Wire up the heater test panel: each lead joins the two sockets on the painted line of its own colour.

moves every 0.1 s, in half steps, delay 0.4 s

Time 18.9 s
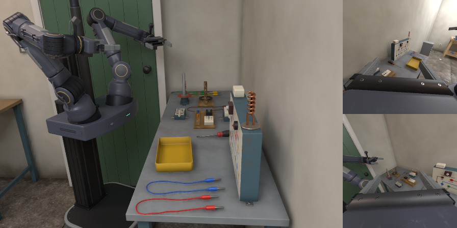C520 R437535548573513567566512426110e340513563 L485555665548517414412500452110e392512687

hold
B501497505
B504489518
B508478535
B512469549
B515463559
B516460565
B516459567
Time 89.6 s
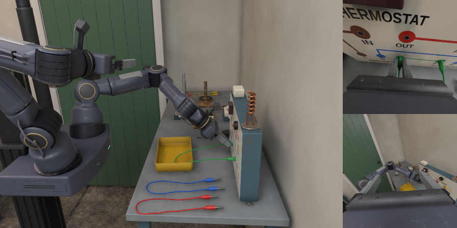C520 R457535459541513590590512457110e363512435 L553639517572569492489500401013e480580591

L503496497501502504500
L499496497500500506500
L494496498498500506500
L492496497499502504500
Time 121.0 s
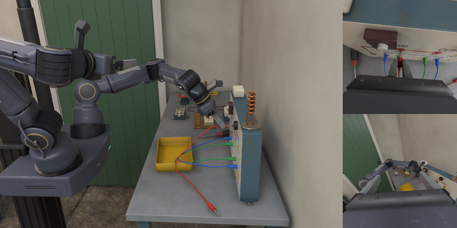C520 R458535458541513590590512457110e362512435 L547617517557582493488500401013e479571590

L532500498498500493500
L524500498
hold
hold
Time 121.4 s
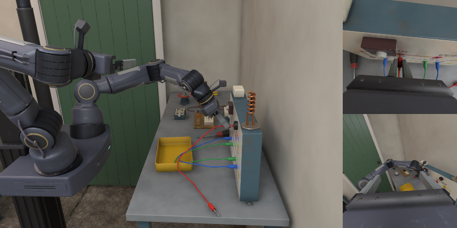C520 R458535458541513590590512457110e363512435 L551617516557582494489500401013e479572588

hold
L506498500499502497500
L496498501499502502500
L493498502
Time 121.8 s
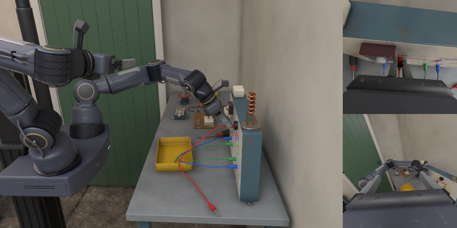C520 R457534459541513590590512457110e363512435 L553617516558581494489500401013e480572587

L494498500
hold
hold
L494498500499500502515
hold
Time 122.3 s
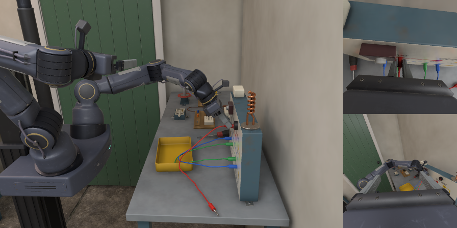C520 R458535458541513590590512457110e363512435 L553617516557582493488500401013e480572588

hold
hold
hold
L499498502
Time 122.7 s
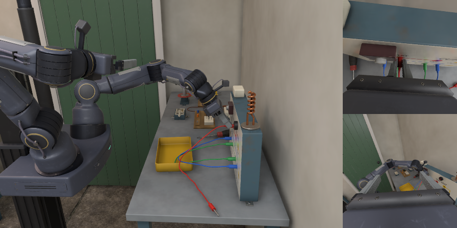C520 R458535458541513590590512457110e362512435 L553617516557582493488500401013e480572588

hold
hold
hold
hold
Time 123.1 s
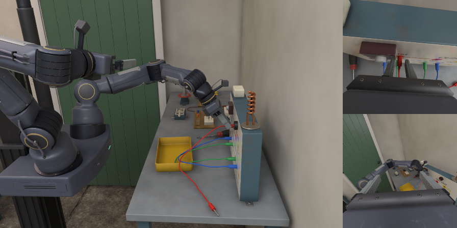C520 R458535458541513590590512457110e362512435 L552617516557582493488500401028e479572588

hold
L498498499
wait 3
L487480502
L471464499501502498504e496486507
L458466475501508498500
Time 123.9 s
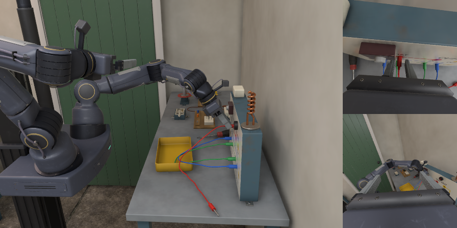C520 R458535458541513590590512457110e362512435 L552617516557582493488500401028e480572588

L453480446500518500509
L455496419500526500500
L458514406500530500514
L460524400500530500500e517526449
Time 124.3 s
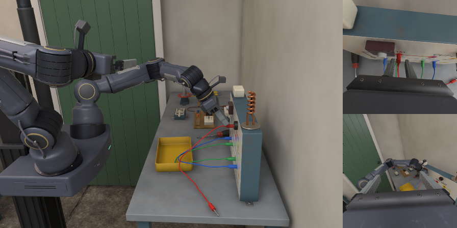C520 R458535458541513590590512457110e363512435 L547612514557582492486500401028e479569589

L462524401500530500504
L462524401499532502500
L461522404500530500505
L459524404498530499500
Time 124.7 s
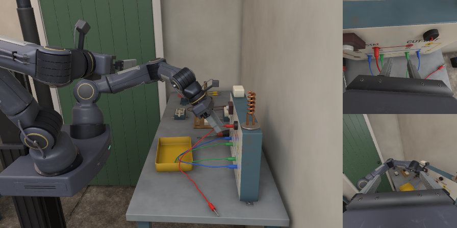C520 R458535458541513590590512457110e363512435 L538614494554582480465500406042e481571580

L459524402498532499505e505528441
L461524402500532500500e503530436
L461524404500530500504e499528434
L466536413500528500500
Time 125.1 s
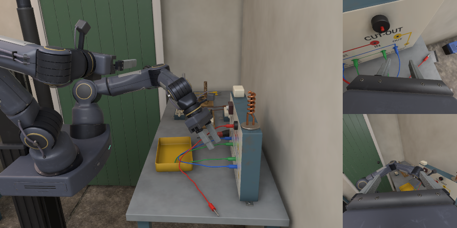C520 R458535458541513590590512457110e363512435 L530620472548582468445500417051e484575567

L473552423498526499500
L486566447498516499500
L495574471
L502558488
